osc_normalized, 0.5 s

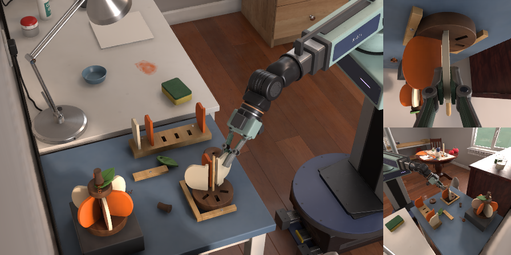R 674 281 99, 64 37 -67, -50 87 0, 7. Base. Camera 1128 1289 1217, -25 -70 -67, -94 34 -1

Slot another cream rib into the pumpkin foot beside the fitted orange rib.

[0.000, 0.000, -0.066, 0.000, 0.000, 0.000, 1.00, 0.000, 0.000, 0.000]
